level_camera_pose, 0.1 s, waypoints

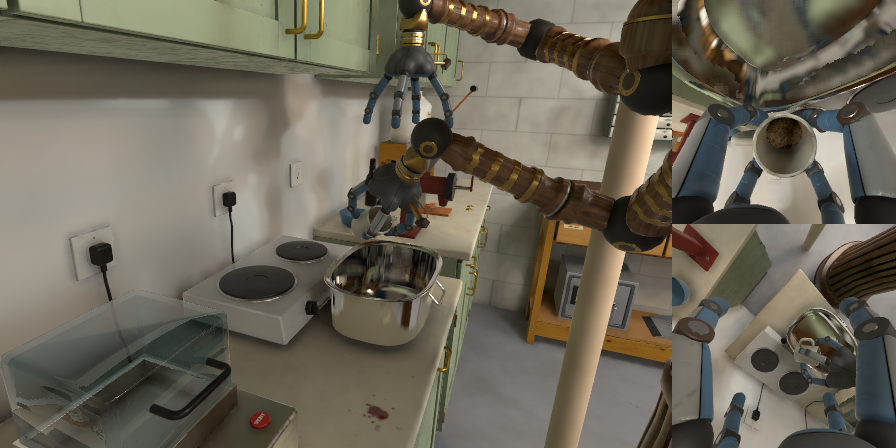R 188 61 1130, 0 100 0, -39 0 -92, 195, tips 0 -110 179, 109 0 179, 0 109 179, -109 0 179. L 98 301 990, -33 78 53, -31 43 -84, 66, tips 0 44 177, 43 0 177, 1 -41 177, -42 0 177. Camera 516, 1 30 95, 100 -2 0
R547515533500600500461500408195t500500500i500500500m500500500r500500500 L524575498467578553469543416066t500500500i500500500m500500500r500500500

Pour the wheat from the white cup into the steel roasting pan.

L527577497477555581442559444051t500490496i485502495m499514495r515500494
